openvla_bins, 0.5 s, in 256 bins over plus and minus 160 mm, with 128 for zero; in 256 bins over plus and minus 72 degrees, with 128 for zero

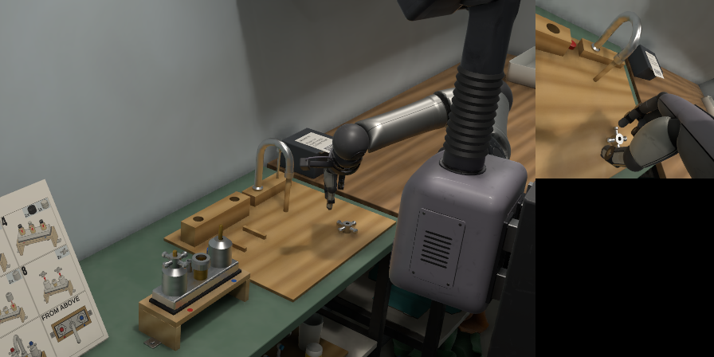R 129 44 1744, -8 89 44, -3 -45 89, 19, tips 13 17 105, 13 61 106, 5 36 63, -8 34 55. Base. Camera 928, 7 -89 -45

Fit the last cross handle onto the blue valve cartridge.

158 151 178 128 129 129 59 128 128 128 128 128 128 128 128 128 128 128 128 128 128 128
